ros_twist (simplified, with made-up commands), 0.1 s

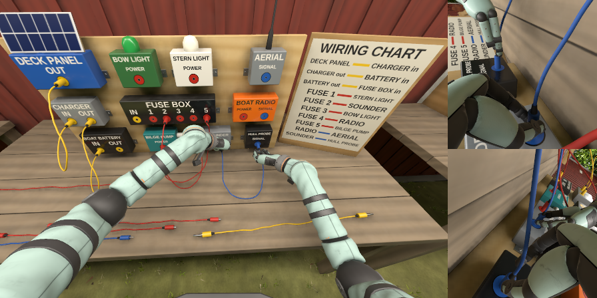R 637 -157 76, 96 4 -28, -4 100 1, 11, tips 13 23 105, 13 56 105, 6 37 62. L 657 8 82, 67 9 -74, -7 100 5, 0, tips 21 -30 103, 13 -48 105, 5 -38 53. Base. Head 0 36. Camera 149 -2 561, 72 0 -69, 0 -100 0

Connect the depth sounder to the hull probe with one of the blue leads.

right_twist: {linear: {x: 0.002, y: 0.003, z: -0.001}, angular: {x: 0.00, y: 0.00, z: 0.00}}
right_gripper: {position: 0.011}
right_thumb: {thumb_x: 0.000, thumb_y: 0.000, thumb_z: 0.000}
right_index: {index_x: 0.000, index_y: 0.000, index_z: 0.000}
right_middle: {middle_x: 0.000, middle_y: 0.000, middle_z: 0.000}
left_twist: {linear: {x: 0.004, y: 0.003, z: -0.001}, angular: {x: -0.60, y: -0.02, z: 0.00}}
left_gripper: {position: 0.000}
left_thumb: {thumb_x: 0.000, thumb_y: 0.000, thumb_z: 0.000}
left_index: {index_x: 0.000, index_y: 0.000, index_z: 0.000}
left_middle: {middle_x: 0.000, middle_y: 0.000, middle_z: 0.000}
cmd_vel: {linear: {x: 0.000, y: 0.000}, angular: {z: 0.00}}
head: {pan: 0.00, tilt: 0.00}
